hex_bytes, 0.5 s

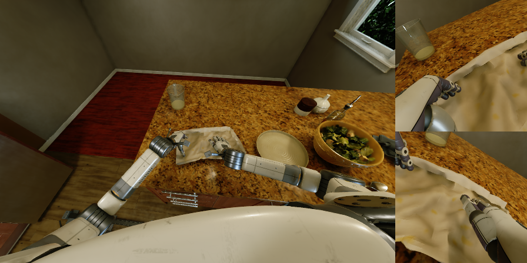R 99 668 343, -18 98 5, 4 -4 100, 29, tips 56 104 74, 26 143 97, 4 153 102, -18 145 97, -40 123 85. L -73 641 383, 29 96 4, -4 5 -100, 96, tips 15 10 123, 21 -104 125, 4 -105 125, -12 -105 122, -28 -102 103. Base. Head -9 53. Camera 1598, 0 80 60, 100 0 0

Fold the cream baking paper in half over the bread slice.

800800800800800800B258008008008008008008008008008008008008008008007B18259168058037E7000800800800800800800800800800800800800800800800800800800800800
